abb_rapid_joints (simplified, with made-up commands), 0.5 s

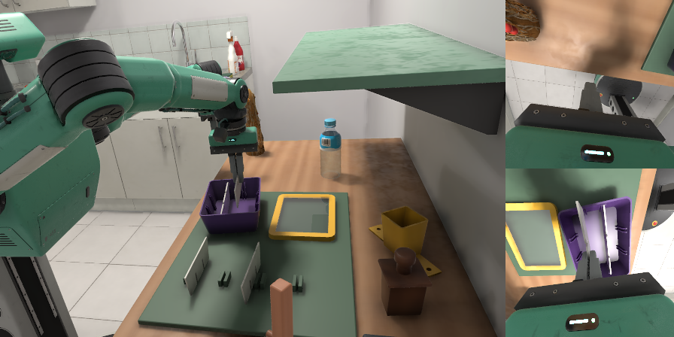R joints 120 2 -113 86 -57 73 -22, 544 95 127, 0 0 -100, -100 -8 0, 2. L joints 100 82 -84 126 -80 101 -139, 421 401 126, 1 -1 -100, -7 -100 1, 0. Torso joints 575. Base. Camera 722 -713 514, -16 90 -41, 99 13 -10
T_ROB_R: MoveAbsJ [120.2,1.7,-113.2,86.2,-56.9,73.0,-21.8], v10, fine, tool0;
T_ROB_R: g_MoveTo 1.8;
T_ROB_L: MoveAbsJ [100.0,81.6,-84.2,125.7,-79.8,101.3,-138.8], v10, fine, tool0;
T_ROB_L: g_MoveTo 0.0;
Set_torso [575.2];
Set_base [0.0,0.0,0.0];

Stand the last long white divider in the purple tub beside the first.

T_ROB_R: MoveAbsJ [119.4,0.4,-113.3,85.5,-57.4,72.2,-21.6], v30, fine, tool0;
T_ROB_R: g_MoveTo 0.0;
